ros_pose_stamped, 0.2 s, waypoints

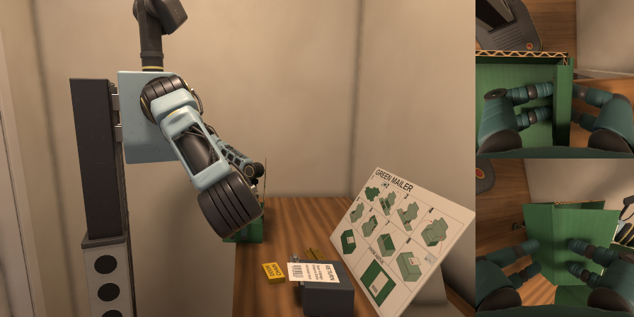R 310 -3 851, 30 67 -68, 28 62 73, 35, tips 18 -27 111, 19 25 110, -19 25 110, -19 -27 111. L 376 200 782, -23 15 -96, 39 92 5, 6, tips 19 14 108, 19 -8 107, -19 -12 106, -19 14 108. Base. Camera 19 -887 1260, 30 94 -19, 95 -31 -1
right_pose: {position: {x: 0.3101, y: -0.0030, z: 0.8512}, orientation: {x: 0.194, y: 0.896, z: 0.390, w: 0.085}}
right_gripper: {position: 0.0354}
right_thumb: {thumb_x: 0.0185, thumb_y: -0.0268, thumb_z: 0.1111}
right_index: {index_x: 0.0186, index_y: 0.0248, index_z: 0.1097}
right_middle: {middle_x: -0.0186, middle_y: 0.0251, middle_z: 0.1101}
right_ring: {ring_x: -0.0186, ring_y: -0.0268, ring_z: 0.1111}
left_pose: {position: {x: 0.3761, y: 0.2005, z: 0.7817}, orientation: {x: -0.197, y: -0.971, z: -0.051, w: 0.128}}
left_gripper: {position: 0.0059}
left_thumb: {thumb_x: 0.0186, thumb_y: 0.0142, thumb_z: 0.1078}
left_index: {index_x: 0.0186, index_y: -0.0079, index_z: 0.1070}
left_middle: {middle_x: -0.0186, middle_y: -0.0116, middle_z: 0.1065}
left_ring: {ring_x: -0.0186, ring_y: 0.0135, ring_z: 0.1079}
base: {forward: 0.0000, left: 0.0000, turn_left: 0.000}

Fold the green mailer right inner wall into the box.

right_pose: {position: {x: 0.3162, y: 0.0112, z: 0.8370}, orientation: {x: 0.204, y: 0.935, z: 0.283, w: 0.063}}
right_gripper: {position: 0.0373}
right_thumb: {thumb_x: 0.0185, thumb_y: -0.0272, thumb_z: 0.1112}
right_index: {index_x: 0.0186, index_y: 0.0269, index_z: 0.1110}
right_middle: {middle_x: -0.0186, middle_y: 0.0265, middle_z: 0.1120}
right_ring: {ring_x: -0.0186, ring_y: -0.0268, ring_z: 0.1108}
left_pose: {position: {x: 0.3752, y: 0.2001, z: 0.7796}, orientation: {x: -0.198, y: -0.970, z: -0.052, w: 0.133}}
left_gripper: {position: 0.0000}
left_thumb: {thumb_x: 0.0186, thumb_y: 0.0124, thumb_z: 0.1067}
left_index: {index_x: 0.0186, index_y: -0.0049, index_z: 0.1043}
left_middle: {middle_x: -0.0186, middle_y: -0.0117, middle_z: 0.1064}
left_ring: {ring_x: -0.0186, ring_y: 0.0122, ring_z: 0.1070}
